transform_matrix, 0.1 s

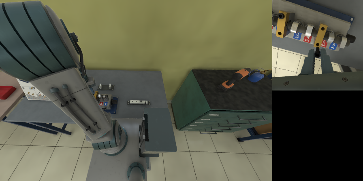R 250 -279 239, 0 0 -100, -93 -38 0, 12. Base. Head -89 54. Camera -75 77 765, 1 -58 -81, -100 -2 0
matrix: 0.376 -0.927 -0.005 0.250 -0.927 -0.376 0.000 -0.279 -0.002 0.005 -1.000 0.239; gripper: 0.012
base: 0.000 0.000 0.000
head: -1.547 0.947

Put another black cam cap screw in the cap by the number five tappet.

matrix: 0.411 -0.911 0.000 0.250 -0.911 -0.411 -0.001 -0.279 0.001 0.000 -1.000 0.235; gripper: 0.000
head: -1.546 0.947
